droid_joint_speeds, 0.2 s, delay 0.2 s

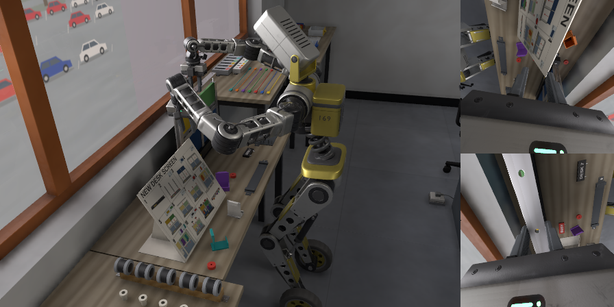R joints 110 11 -97 51 -73 101 -51, 557 -93 355, -1 0 -100, -100 -2 1, 30. L joints 99 65 -74 98 -70 104 -50, 421 295 351, 1 -26 -97, 100 1 0, 34. Torso joints 375. Base. Camera -236 1588 1055, 31 -81 -50, -94 -33 -4

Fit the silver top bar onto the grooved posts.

[0.00, 0.01, 0.00, 0.00, 0.00, 0.00, -0.01, 0.83, 0.00, 0.00, 0.00, 0.00, 0.00, 0.00, 0.01, 0.69, 0.000, 0.000, 0.000, 0.00]
